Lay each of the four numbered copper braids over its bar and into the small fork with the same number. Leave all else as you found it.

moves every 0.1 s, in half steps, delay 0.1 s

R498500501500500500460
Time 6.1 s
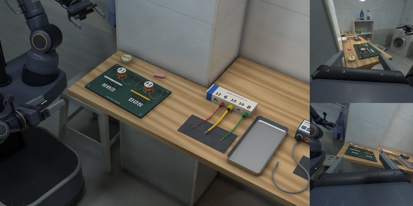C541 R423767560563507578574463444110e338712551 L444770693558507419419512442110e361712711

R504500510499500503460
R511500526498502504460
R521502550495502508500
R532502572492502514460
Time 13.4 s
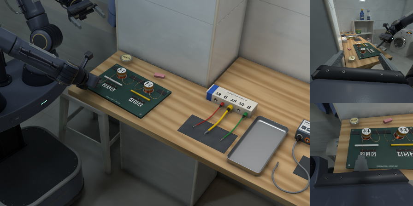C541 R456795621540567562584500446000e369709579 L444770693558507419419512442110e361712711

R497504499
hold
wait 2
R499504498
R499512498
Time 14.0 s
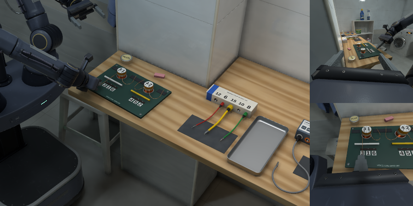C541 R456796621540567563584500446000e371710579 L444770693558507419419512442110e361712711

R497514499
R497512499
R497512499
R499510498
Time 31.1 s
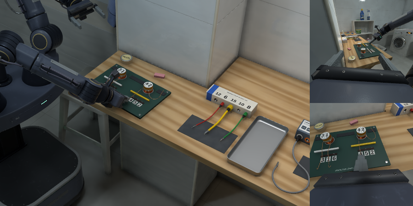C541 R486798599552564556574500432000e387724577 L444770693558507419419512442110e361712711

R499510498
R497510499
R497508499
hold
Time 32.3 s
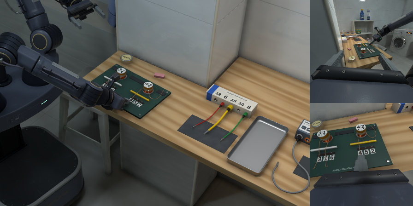C541 R486801599552564556573500432000e388725576 L444770693558507419419512442110e361712711

hold
R498498501500500500514
hold
hold
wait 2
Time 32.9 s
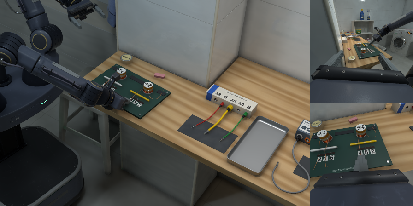C541 R486801599552564556573500432012e388725576 L444770693558507419419512442110e361712711

hold
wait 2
R503482501500502500500
R512464504502502499500
R537456515502502496500
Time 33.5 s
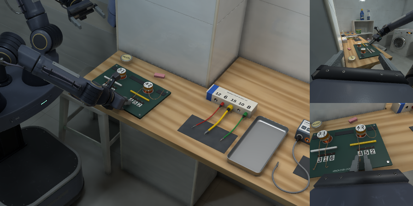C541 R487799600552564556573500431014e388724577 L444770693558507419419512442110e361712711

R565460526501504494497
R584476533503506493500
R588492533504506495500
R582508534504506495500
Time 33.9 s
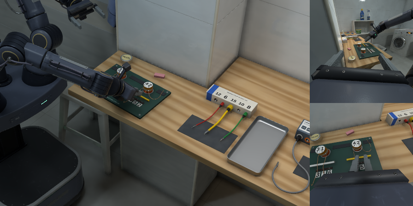C541 R499792604555562556571499430013e394729582 L444770693559507419419512442110e361712711

R565516533503504493500
R543516525
R524514516501502497500
R510508508
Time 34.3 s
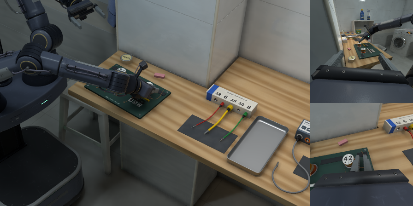C541 R515795612558559555570499428011e404745588 L444770693559507419419512442110e361712711

R501502502502502499503
R497498499
hold
hold
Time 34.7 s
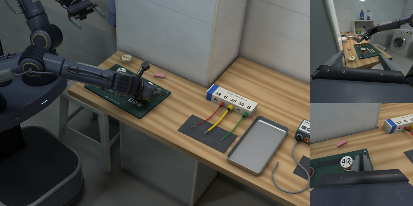C541 R516796612559559555569499427011e405745588 L444770693558507419419512442110e361712711

R497498499499500498497
hold
hold
R498498501500500500496
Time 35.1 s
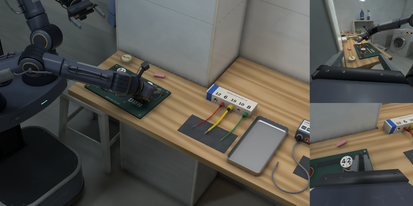C541 R516796612559559555569498427014e404745588 L444770693558507419419512442110e361712711

hold
hold
hold
R506500506
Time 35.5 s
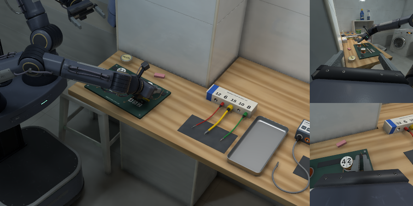C541 R516796612559559555569498427010e405745588 L444770693558507419419512442110e361712711

R514504515
R519510523
R522512524
R520512521
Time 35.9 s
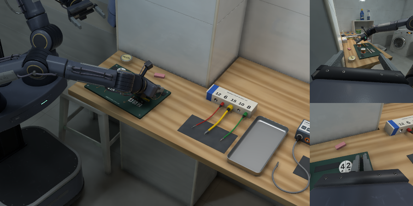C541 R520798617559559555569499427010e408752591 L444770693559507419419512442110e361712711

R515512517
R506510510
R503506505
hold
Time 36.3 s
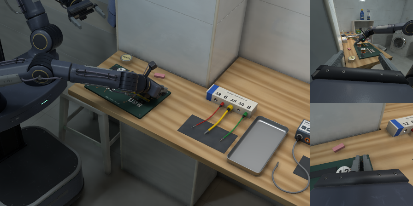C541 R522801619559559555569499427010e410757593 L444770693558507419419512442110e361712711

hold
R497498499
R497498499500500500497
hold
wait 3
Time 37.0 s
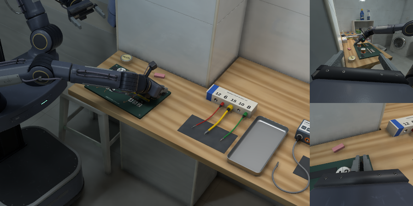C541 R523801619559559555569499427004e410758593 L444770693558507419419512442110e361712711

R497498499500500500497
hold
hold
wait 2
R496478498
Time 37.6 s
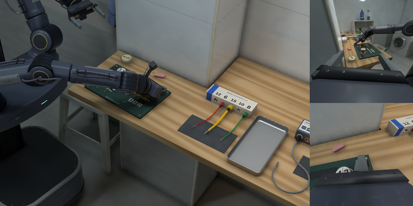C541 R523801619559559555569499427000e410758593 L444770693558507419419512442110e361712711

R492454495
R484426486500498500500
R473414475
R458418458499498503500
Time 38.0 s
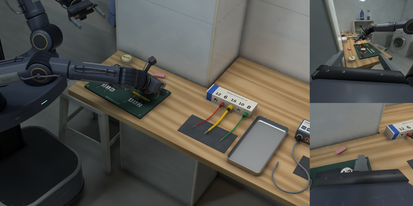C541 R521790617559559555569499428000e407750591 L444770693558507419419512442110e361712711

R445436445499496503500
R435460432498496501500e454424467
R432488427499496503500e451436466
R433518429499496503500
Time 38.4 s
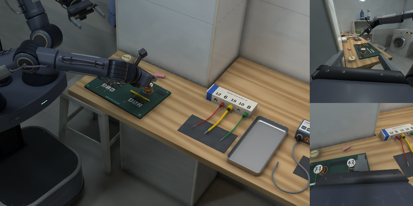C541 R509778604557560556571499429000e397734584 L444770693558507419419512442110e361712711

R441546438499496503500
R454566451
R470572467498498501500
R485558483
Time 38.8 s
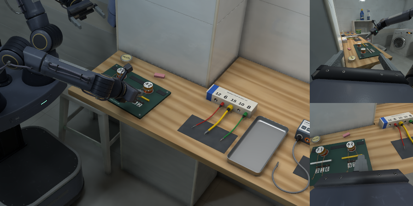C541 R498787593555561557572500431000e393730577 L444770693558507419419512442110e361712711

R491540494
R496516498500498500500
hold
hold
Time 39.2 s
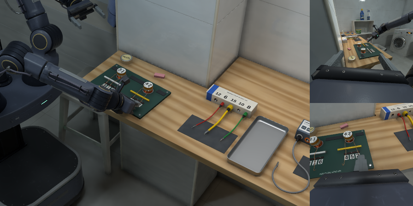C541 R496797590554562557573500432000e394733574 L444770693558507419419512442110e361712711

R497498499
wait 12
R496502500
R496508500
R497510499
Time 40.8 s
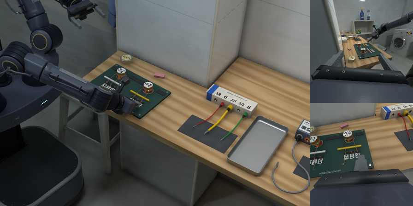C541 R496797590554562557573500432000e394733574 L444770693558507419419512442110e361712711

R497512499
R497512499
R497510499
R497506499
